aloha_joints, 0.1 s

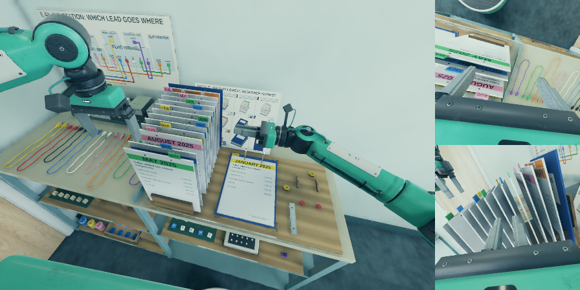R joints 58 37 -68 96 -31 31 -68, 613 19 287, 10 100 0, 96 -9 -27, 18. L joints 115 69 -94 124 109 -101 57, 435 324 379, 0 0 -100, 0 100 0, 110. Torso joints 705. Base. Camera 136 14 679, 70 11 -70, 16 -99 0
[2.004, 1.205, -1.634, 2.172, 1.895, -1.761, 0.994, 1.00, 1.010, 0.644, -1.193, 1.675, -0.538, 0.544, -1.182, 0.16, 0.705, 0.000, 0.000, 0.000]

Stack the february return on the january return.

[2.005, 1.204, -1.633, 2.171, 1.896, -1.762, 0.994, 1.00, 1.051, 0.599, -1.215, 1.701, -0.594, 0.486, -1.246, 0.13, 0.705, 0.000, 0.000, 0.000]
